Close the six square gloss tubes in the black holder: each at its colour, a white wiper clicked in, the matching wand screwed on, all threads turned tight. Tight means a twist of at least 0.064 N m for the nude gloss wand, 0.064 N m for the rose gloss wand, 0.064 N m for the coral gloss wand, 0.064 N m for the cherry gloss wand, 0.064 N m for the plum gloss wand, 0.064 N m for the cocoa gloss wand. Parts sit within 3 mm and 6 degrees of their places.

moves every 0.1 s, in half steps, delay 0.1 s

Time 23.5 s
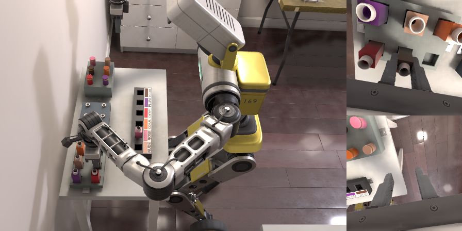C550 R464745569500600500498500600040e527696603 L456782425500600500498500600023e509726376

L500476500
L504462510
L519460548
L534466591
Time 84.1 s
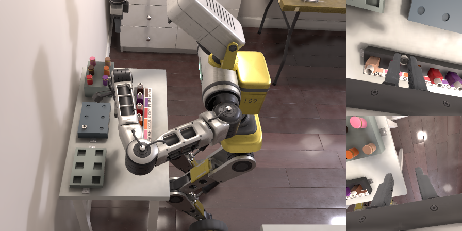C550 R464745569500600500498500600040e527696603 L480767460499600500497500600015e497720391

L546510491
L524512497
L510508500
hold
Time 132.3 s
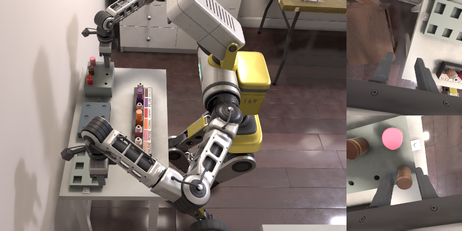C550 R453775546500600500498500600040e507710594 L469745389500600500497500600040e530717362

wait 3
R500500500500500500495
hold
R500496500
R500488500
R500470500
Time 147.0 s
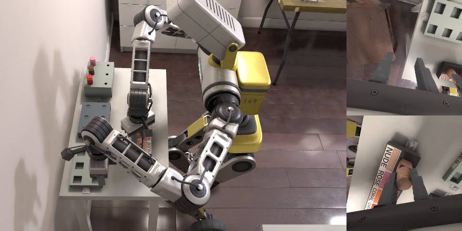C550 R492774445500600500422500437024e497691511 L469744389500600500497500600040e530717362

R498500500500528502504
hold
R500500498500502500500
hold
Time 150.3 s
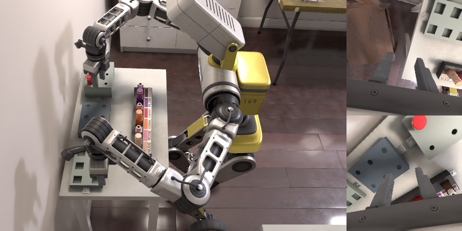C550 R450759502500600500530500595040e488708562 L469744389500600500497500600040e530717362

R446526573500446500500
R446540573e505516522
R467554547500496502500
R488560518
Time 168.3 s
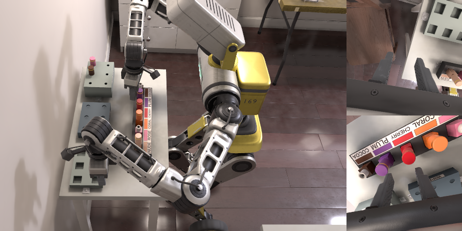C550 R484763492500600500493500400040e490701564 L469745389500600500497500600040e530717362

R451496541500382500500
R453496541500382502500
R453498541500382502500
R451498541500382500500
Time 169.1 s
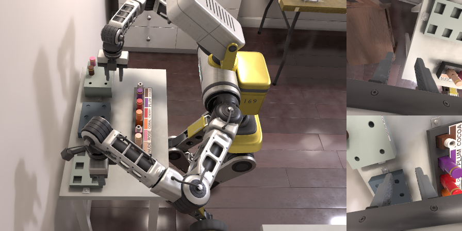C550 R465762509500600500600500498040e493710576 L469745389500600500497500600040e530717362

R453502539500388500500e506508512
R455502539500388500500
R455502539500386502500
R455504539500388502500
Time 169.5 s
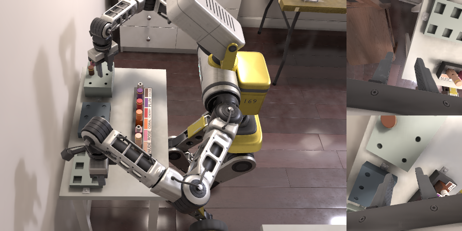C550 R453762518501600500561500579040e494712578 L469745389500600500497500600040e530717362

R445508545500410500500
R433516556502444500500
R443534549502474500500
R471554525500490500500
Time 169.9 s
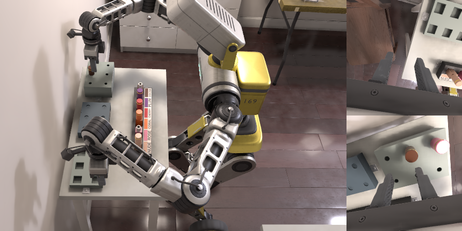C550 R441764528500600500502500600040e494715578 L469744389500600500497500600040e530717362

R492554506500498502500
R500540500
R502520500
R500508500
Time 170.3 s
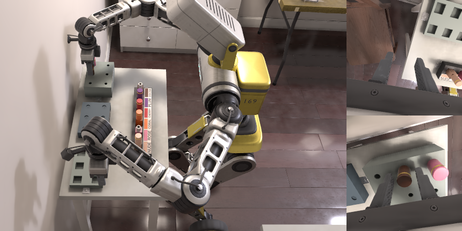C550 R438774532500600500498500600040e493720578 L469744389500600500497500600040e530717362

hold
hold
R500500500500500500480
hold
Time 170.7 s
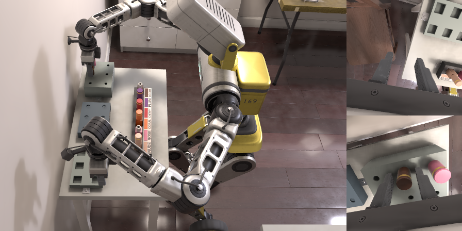C550 R438775532500600500498500600040e493720578 L469745389500600500497500600040e530717362

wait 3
R500500500500500500495
hold
R500498500
R500494500
R500484500
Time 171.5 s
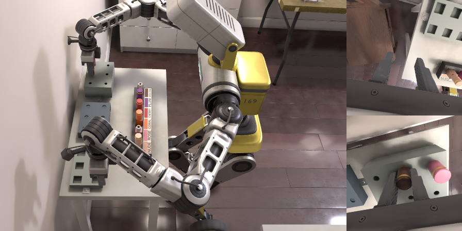C550 R438775532500600500498500600023e493720578 L469745389500600500497500600040e530717362

R500470500
R500444498
R500416498
R520408492
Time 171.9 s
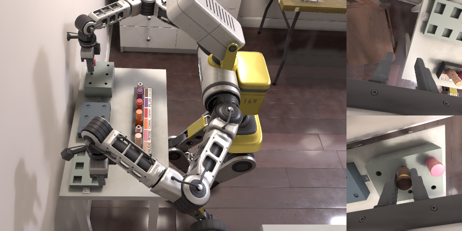C550 R438768532500600500498500600023e493717578 L469745389500600500497500600040e530717362

R552420483500498500500e516456514
R581444474500474500500
R599468466500440498500
R609486465500418498500
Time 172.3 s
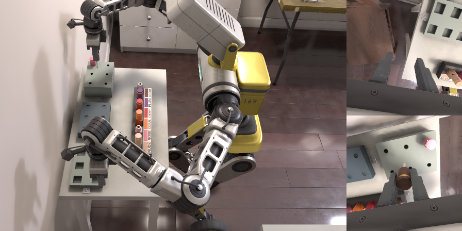C550 R448751528499600500490500600023e496709580 L469745389500600500497500600040e530717362

R613496463500410498500
R613502463500410498500
R609506465500414498500
R595512468500426498500
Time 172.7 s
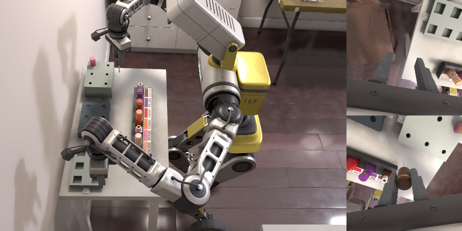C550 R471749520499600500433499575023e500709585 L469744389500600500497500600040e530717362

R577518474500442498500e498500498
R554520481500462498500
R532518489
R516512494
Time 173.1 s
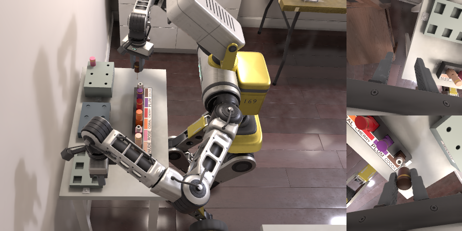C550 R488752515499600500408499540023e499709585 L469744389500600500497500600040e530717362

hold
hold
R500504498
R500516500
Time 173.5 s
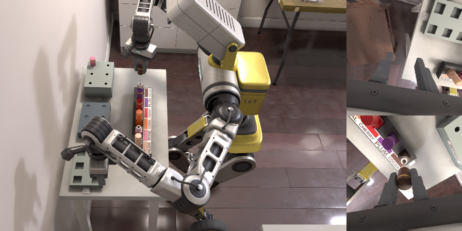C550 R490754514500600500408500538023e499710585 L469745389500600500497500600040e530717362

R502532500
R502548500
R502558500
R500558500
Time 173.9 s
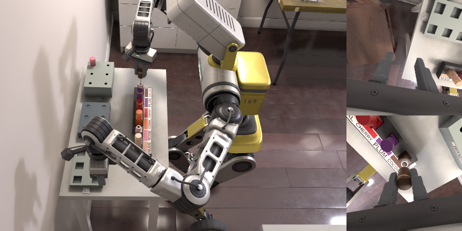C550 R490760514500600500408500538023e499713585 L469745389500600500497500600040e530717362

R500552500
R500538500
R500524500500508500500
R500510500500548500500
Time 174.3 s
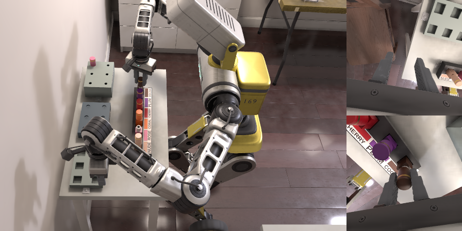C550 R490771514500600500408500538023e498719586 L469745389500600500497500600040e530717362

R502504500500590500500e500494500
R502504500500612500500
R502504500500618500500
R500504500498618500500
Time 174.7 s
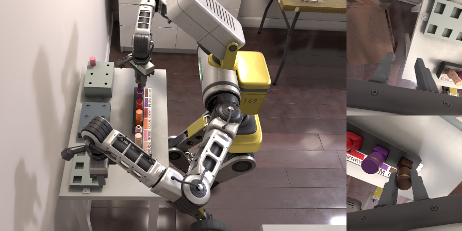C550 R490772514499600500433499574023e498719586 L469744389500600500497500600040e530717362

R500504500498618498500e502494500
R502504500500618498500
R502504500500618500500
R502504500500618500500
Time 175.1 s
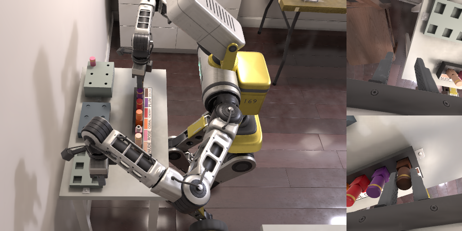C550 R490772514500600500514500599023e499718586 L469745389500600500497500600040e530717362

R502504500498618498500
R502504500500618498500e500494500
R502504500500620498500
R502504500500620500500
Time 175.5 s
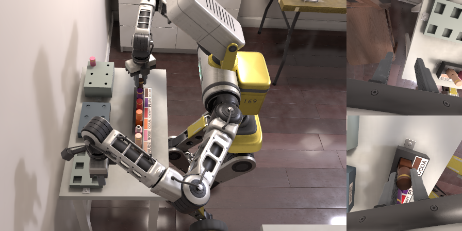C550 R490772514500600500590500544023e499717586 L469744389500600500497500600040e530717362

R502504500500618500500
R502504500500618498500e500494500
R502504500498618498500
R502504500498618500500
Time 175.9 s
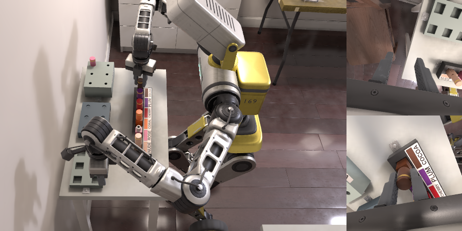C550 R490773514499600500595501470023e499716586 L469744389500600500497500600040e530717362

R502504500500618500500
R502504500500618498500e500492498
R502504500500618498500
R502504500500618500500
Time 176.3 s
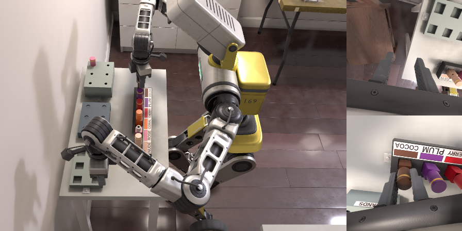C550 R490773514499600500528500404023e499715586 L469745389500600500497500600040e530717362

R502504500500618500500
R502504500498618498500e502492500
R500504500498618498500
R500504500500618500500
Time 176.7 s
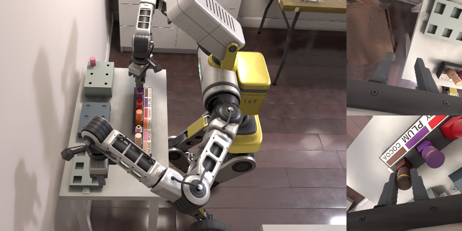C550 R490773514500600500445500416023e499714586 L469744389500600500497500600040e530717362

R502504500500612500500
R502504500500572500500
hold
hold
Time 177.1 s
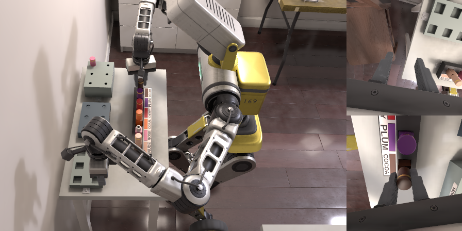C550 R490773514499600500404499472023e499713586 L469745389500600500497500600040e530717362

hold
R500500500500500500500
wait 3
R500502500500452498510
R500504500500402498508
R500504500500380500500
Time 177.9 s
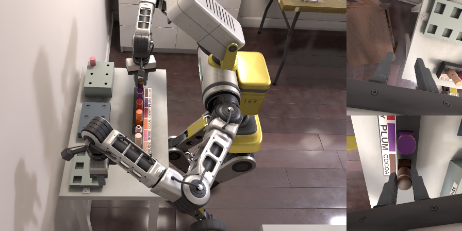C550 R490773514500600500407500463033e499713586 L469744389500600500497500600040e530717362

R500502500500380500500
R500500500500380500500e500500500
R500500500500380500500
R500500500500378500500
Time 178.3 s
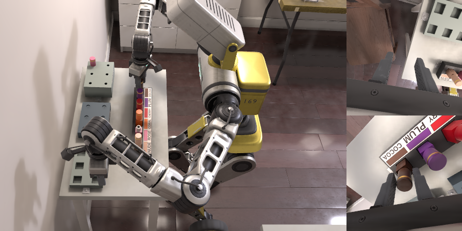C550 R490773514500600500470500405031e499715586 L469744389500600500497500600040e530717362

R500500500500378500500
R500500500500380500500
R500500500500380500500e500502500
R500500500500380500500
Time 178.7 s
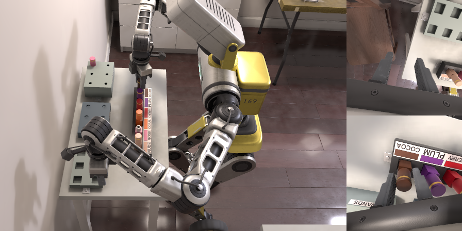C550 R490773514500600500546500411031e499717586 L469745389500600500497500600040e530717362

R500500500500380500500
R500500500500378500500e500504500
R500500500500378500500
R500500500500380500500
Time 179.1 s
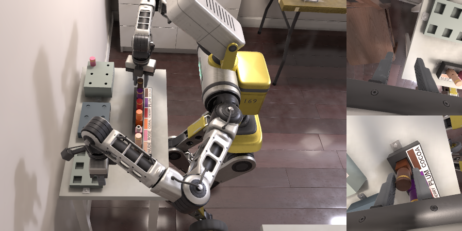C550 R490773514500600500600500492031e499717586 L469745389500600500497500600040e530717362

R500500500500380500500e500500498
R500500500500380500500
R500500500500396500489
R500500500500478500500
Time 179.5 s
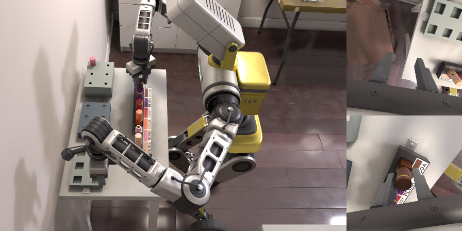C550 R490773514500600500576500565031e499718586 L469745389500600500497500600040e530717362

R500500500500568500500
R500500500500612500500e500492500
R500500500500620498495
R500500500500620498500
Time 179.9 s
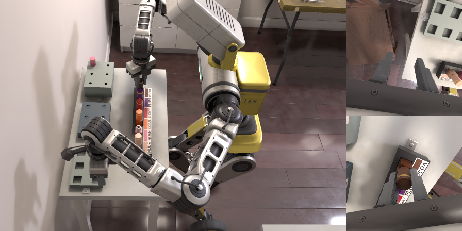C550 R490773514500600500585500553023e499718586 L468744389500600500497500600040e530717362

R502502500500620500500
R502502500500622500500e500494498
R502500500500622500500
R502502500500620498500
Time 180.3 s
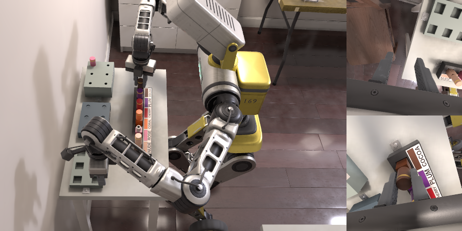C550 R490773514499600500594501466023e499717586 L469744389500600500497500600040e530717362

R502502500500620498500e500496500
R502502500500622498500
R504502500500620498500
R504502500500620498500e500492498
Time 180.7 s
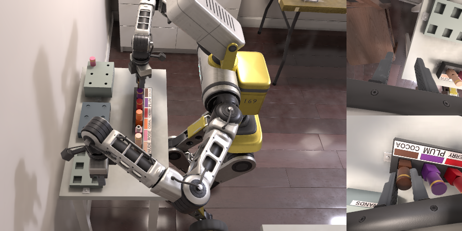C550 R490774514499600500532500405023e499716586 L469745389500600500497500600040e530717362

R504502500500620498500
R504502500500620498500
R504502500498622498500
R502502498498622498500
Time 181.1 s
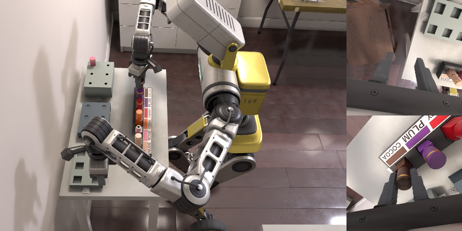C550 R490774514499600500446500416023e499715586 L468745389500600500497500600040e530717362

R502502498500604498510e498492496
R502500498500520498508
R500500500500432500500
R500500500500388500500
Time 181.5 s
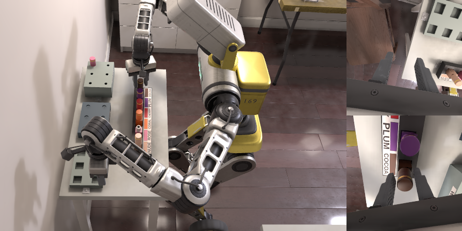C550 R490774514500600500408500460033e499714586 L469744389500600500497500600040e530717362

R500500500500380500500
R500500500500380500500e500502498
R500500500500380500500
R500500500500378500500
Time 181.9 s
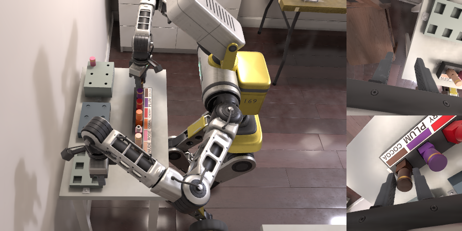C550 R490774514500600500459500409031e499716586 L469745389500600500497500600040e530717362

R500500500500378500500
R500500500500380500500e500498498
R500500500500380500500
R500500500500380500500
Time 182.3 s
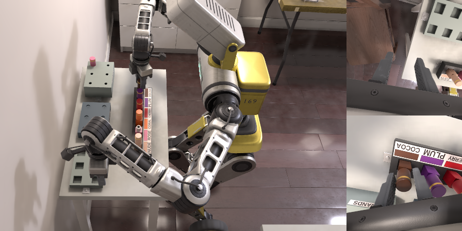C550 R490774514500600500546500411031e499716586 L469744389500600500497500600040e530717362

R500500500500380500500
R500500500500378500500
R500500500500378500500e500498498
R500500500500380500500
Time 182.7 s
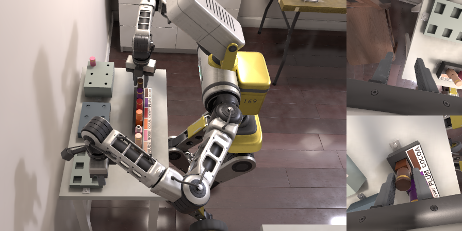C550 R490774514500600500600500492031e499718586 L469744389500600500497500600040e530717362

R500500500500380500500
R500500500500380500500
R498500500500396500489
R500500500500478500500
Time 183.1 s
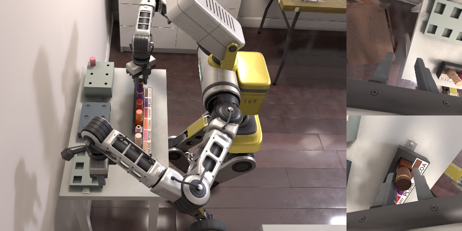C550 R490774514500600500569500573031e499718586 L469744389500600500497500600040e530717362

R500500500500568500500e500496500
R500500500500612500500
R502500500500620500500
R502500500500620498495e500490498
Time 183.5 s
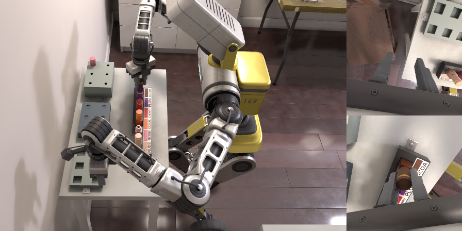C550 R490774514500600500585501553023e499718586 L469744389500600500497500600040e530717362

R502500500500620498500
R502500500500622498500
R502500500500622500500
R502500500500620500500
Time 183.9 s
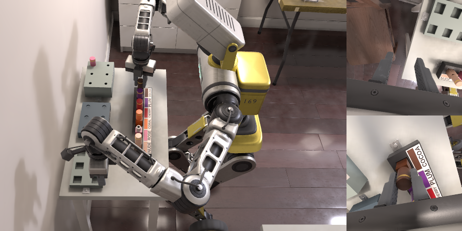C550 R490774514500600500597500477023e499717586 L469745389500600500497500600040e530717362

R502500500500620498500e500492500
R502500500498620498500
R502500500500620498500
R504500500500622498500
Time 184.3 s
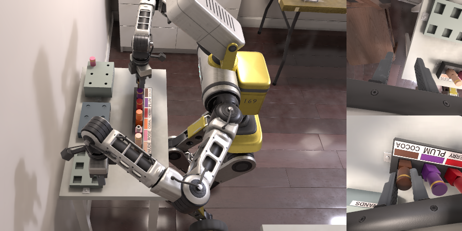C550 R490774514499600500533500405023e499716586 L468744389500600500497500600040e530717362

R504500500500622498500e500492498
R504500500498620498500
R502500498498620498500
R502500498500622498500
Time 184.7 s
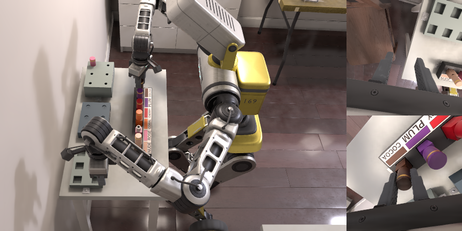C550 R490774515499600500446500416023e499715586 L468745389500600500497500600040e530717362

R502500498500614498500
R502500500500572500500e502490502
R502500502500528500500
hold
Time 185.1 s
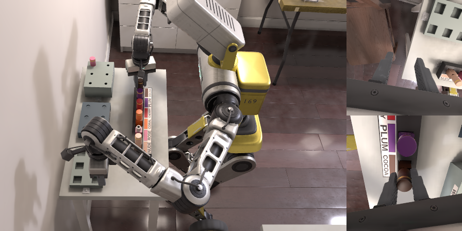C550 R490774514500600500404500474024e499714586 L469745389500600500497500600040e530717362

hold
R502500502500502498517
hold
R500500500
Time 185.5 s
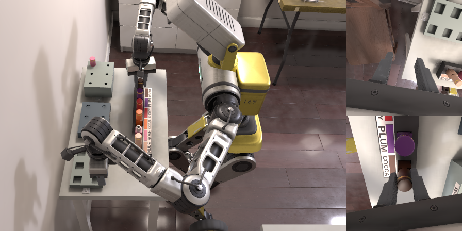C550 R490774514500600500403500476038e499714586 L468744389500600500497500600040e530717362

hold
hold
hold
R500486500500466500500
R496470502500430500500
